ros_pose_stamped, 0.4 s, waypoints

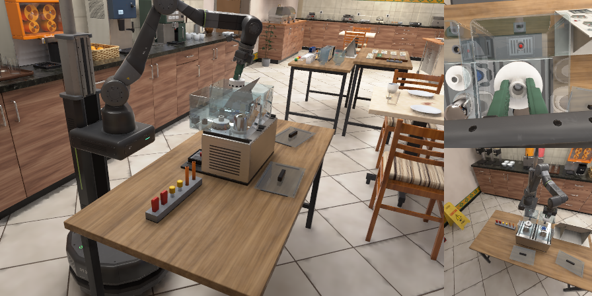R 518 286 384, -24 -1 -97, -3 100 0, 22. Base. Camera 1081 -1108 714, -37 83 -42, 90 42 4
pose: {position: {x: 0.5175, y: 0.2862, z: 0.3835}, orientation: {x: 0.015, y: -0.992, z: 0.004, w: 0.122}}
gripper: {position: 0.0225}
base: {forward: 0.0000, left: 0.0000, turn_left: 0.000}

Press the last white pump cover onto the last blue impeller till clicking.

pose: {position: {x: 0.5258, y: 0.2955, z: 0.2913}, orientation: {x: -0.003, y: -0.992, z: 0.001, w: 0.124}}
gripper: {position: 0.0004}
base: {forward: 0.0000, left: 0.0002, turn_left: 0.000}
